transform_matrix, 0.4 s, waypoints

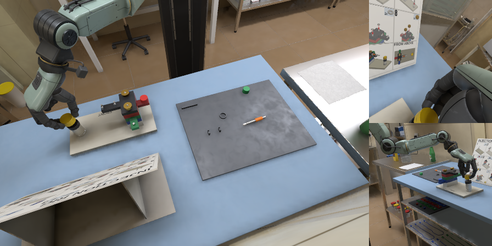R 691 -204 114, 0 0 -100, 79 -61 0, 30, tips 19 30 148, 31 79 150, 8 79 149, -13 51 68. Base. Camera 936 246 600, -51 -14 -85, -20 98 -4
matrix: 0.613 0.790 0.001 0.691 0.790 -0.613 0.001 -0.204 0.002 0.000 -1.000 0.114; gripper: 0.030; thumb: 0.019 0.030 0.148; index: 0.031 0.079 0.150; middle: 0.008 0.079 0.149; ring: -0.013 0.051 0.068
base: 0.000 0.000 0.000

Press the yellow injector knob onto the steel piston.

matrix: 0.612 0.791 0.001 0.690 0.791 -0.612 0.000 -0.204 0.000 0.001 -1.000 0.119; gripper: 0.015; thumb: 0.023 0.065 0.136; index: 0.028 0.060 0.144; middle: 0.008 0.063 0.142; ring: -0.013 0.051 0.067
